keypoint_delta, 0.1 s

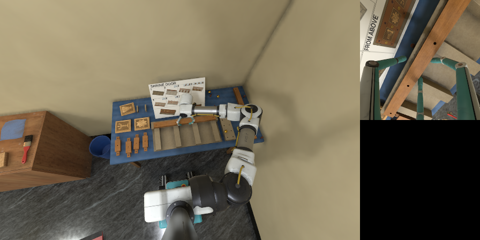R 34 1086 505, 0 100 -1, 15 -1 -99, 74, tips 0 -50 199, 34 21 199, -34 21 199. Base. Camera 1155, 0 90 43, 100 0 0

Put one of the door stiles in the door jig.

R500500501500500496499501505t500504500i501498500m500498501 B500500500
